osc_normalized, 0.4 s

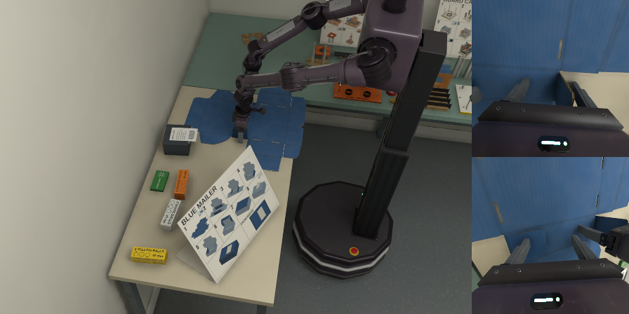R 563 -62 860, -5 42 -91, -11 90 42, 85. L 548 90 837, -1 5 -100, -11 99 5, 86. Base. Camera 140 1502 2382, 19 -62 -76, -95 -30 0

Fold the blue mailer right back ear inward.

[0.010, -0.114, 0.110, -0.063, -0.001, -0.001, -0.56, -0.003, 0.001, 0.007, 0.000, 0.000, 0.000, -0.56, 0.000, 0.000, 0.000]
